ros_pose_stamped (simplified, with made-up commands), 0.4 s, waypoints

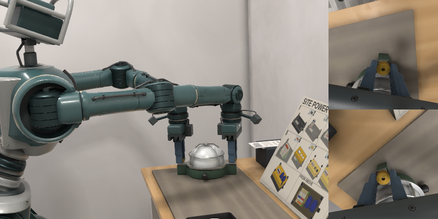R 633 -96 65, 0 0 -100, -56 -83 0, 25. L 479 -20 63, 1 -1 -100, 55 84 0, 25. Base. Camera -58 -1662 545, 28 94 -18, 95 -29 -5
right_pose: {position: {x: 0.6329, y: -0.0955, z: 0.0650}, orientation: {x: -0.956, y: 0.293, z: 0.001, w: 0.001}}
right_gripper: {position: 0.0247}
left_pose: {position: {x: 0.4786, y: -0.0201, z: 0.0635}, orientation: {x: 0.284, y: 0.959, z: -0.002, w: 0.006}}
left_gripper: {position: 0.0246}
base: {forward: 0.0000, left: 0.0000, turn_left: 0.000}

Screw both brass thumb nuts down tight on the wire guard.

right_pose: {position: {x: 0.6335, y: -0.0951, z: 0.0649}, orientation: {x: -0.844, y: 0.536, z: 0.000, w: 0.001}}
right_gripper: {position: 0.0397}
left_pose: {position: {x: 0.4779, y: -0.0206, z: 0.0634}, orientation: {x: 0.532, y: 0.846, z: 0.001, w: 0.007}}
left_gripper: {position: 0.0396}
